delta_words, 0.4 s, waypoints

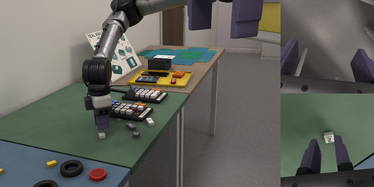R -137 398 856, 0 100 1, 34 0 -94, 26. L 115 52 440, 0 100 0, -38 0 92, 94. Camera 1207, -1 33 94, 100 4 0

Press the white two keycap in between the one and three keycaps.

R left 2 down 19 near 5 ccw 2 L right 1 down 1 away 1 tipaway 0
